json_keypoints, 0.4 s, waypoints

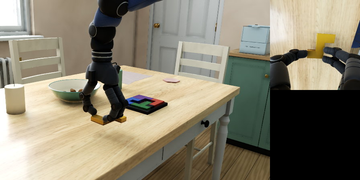R 713 233 57, -1 0 -100, -97 -22 1, 44, tips 0 -33 159, 15 33 161, -15 33 161. Base. Camera 55 684 371, 72 -64 -27, -65 -75 5
{"arm": {"points": [714.1, 232.4, 177.1, 744.4, 239.8, 57.0, 682.3, 225.5, 57.3], "thumb": [0.0, -33.1, 159.4], "index": [15.2, 33.2, 161.1], "middle": [-15.2, 33.2, 161.0]}, "base": [0.0, 0.0, 0.000]}

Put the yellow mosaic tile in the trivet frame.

{"arm": {"points": [759.1, 147.2, 193.2, 781.8, 152.8, 72.9, 733.8, 141.7, 73.4], "thumb": [0.0, -21.1, 153.3], "index": [15.2, 23.2, 157.1], "middle": [-15.2, 23.2, 157.0]}, "base": [0.0, 0.1, 0.000]}
